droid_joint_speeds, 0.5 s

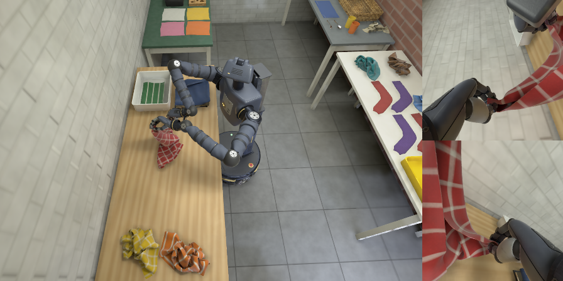R joints 117 15 -119 118 69 -103 141, 500 -117 130, 24 -21 -95, 70 -64 32, 0, tips 15 48 121, 20 58 126, 3 54 124, -13 51 122, -28 53 110. L joints 103 40 -89 106 51 -30 -8, 637 27 306, 88 -9 -47, -3 97 -25, 0, tips 16 -48 120, 22 -59 126, 4 -54 124, -12 -51 122, -28 -53 109. Torso joints 589. Base. Camera 661 885 1423, -23 -48 -85, -90 44 -1

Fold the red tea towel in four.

[0.48, 0.03, 0.08, 0.09, 0.22, 0.11, -0.27, 1.00, 0.000, 0.000, 0.000, 0.000, 0.000, 0.000, 0.000, 0.000, 0.000, 0.000, 0.000, 0.000, 0.000, 0.000, 0.000, 0.19, 0.11, 0.08, -0.07, 0.46, -0.14, 0.08, 1.00, 0.000, 0.000, 0.000, 0.000, 0.000, 0.000, 0.000, 0.000, 0.000, 0.000, 0.000, 0.000, 0.000, 0.000, 0.000, 0.003, 0.000, 0.000, 0.000]
